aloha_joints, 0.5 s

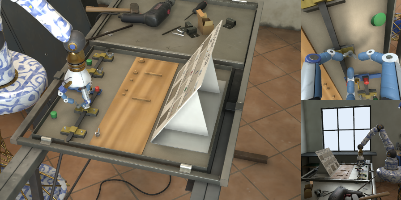R joints 46 22 43 125 -23 40 -126, 418 -55 930, 1 0 -100, -75 66 -1, 40, tips 0 -28 133, 25 13 133, -24 14 133. Torso joints 543. Base. Camera 1014 -1362 2024, -20 77 -61, 97 26 1
[0.799, 0.383, 0.743, 2.185, -0.407, 0.703, -2.193, 0.28, 0.000, -0.028, 0.133, 0.025, 0.013, 0.133, -0.024, 0.014, 0.133, 0.543, 0.000, 0.000, 0.000]

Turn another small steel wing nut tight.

[0.853, 0.410, 0.724, 2.142, -0.412, 0.722, -2.269, 0.28, 0.000, -0.028, 0.133, 0.024, 0.014, 0.132, -0.024, 0.013, 0.132, 0.543, 0.000, 0.000, 0.000]
